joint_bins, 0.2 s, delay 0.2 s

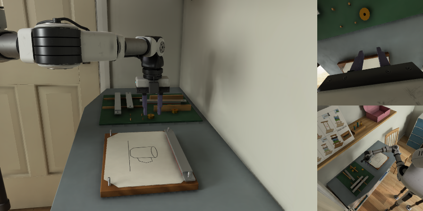R joints 50 95 -94 105 -87 84 -34, 734 17 75, 1 -1 -100, 100 -1 1, 38. Torso joints 621. Base. Camera 610 -831 402, 16 93 -34, 99 -16 2

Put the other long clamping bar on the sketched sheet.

110 129 128 133 128 128 151 89 128 128 128 128
